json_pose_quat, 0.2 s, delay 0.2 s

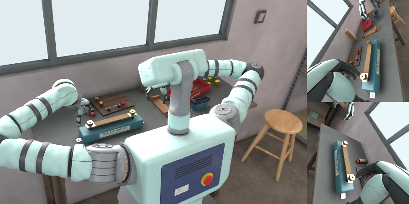R 422 -169 1048, 1 0 -100, 72 69 0, 61, tips 12 2 105, 18 76 105, 3 77 105. L 423 167 1048, 1 0 -100, -69 73 -1, 62, tips 13 -2 104, 18 -76 106, 3 -76 105. Base. Camera -500 469 1787, 69 -46 -56, -51 -86 9
{"right": {"position": [0.422, -0.169, 1.048], "rotation": [0.003, 0.391, 0.920, 0.001], "gripper": 0.061, "thumb": [0.012, 0.002, 0.105], "index": [0.018, 0.076, 0.105], "middle": [0.003, 0.077, 0.105]}, "left": {"position": [0.423, 0.167, 1.048], "rotation": [0.006, -0.370, 0.929, -0.001], "gripper": 0.062, "thumb": [0.013, -0.002, 0.104], "index": [0.018, -0.076, 0.106], "middle": [0.003, -0.076, 0.105]}, "base": [0.000, 0.000, 0.000]}

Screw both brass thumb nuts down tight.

{"right": {"position": [0.421, -0.171, 1.049], "rotation": [0.003, 0.380, 0.925, 0.002], "gripper": 0.062}, "left": {"position": [0.421, 0.170, 1.049], "rotation": [0.004, -0.383, 0.924, 0.000], "thumb": [0.014, -0.001, 0.104], "index": [0.018, -0.077, 0.105], "middle": [0.003, -0.077, 0.105]}}
